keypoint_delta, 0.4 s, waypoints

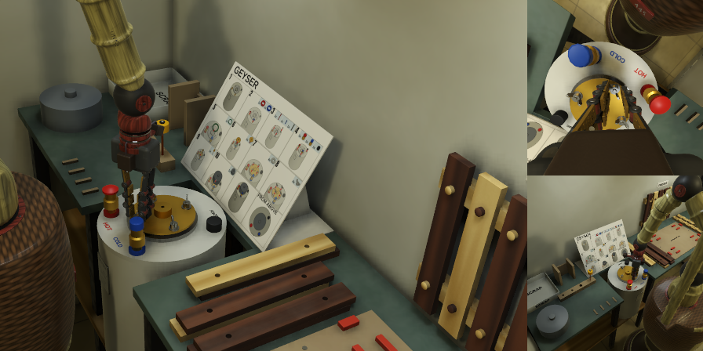R -213 919 1274, 0 100 -1, -92 0 40, 23. Base. Camera 986, 4 54 84, 100 -7 0

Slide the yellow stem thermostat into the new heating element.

R501484501500501500500501501 B500500500
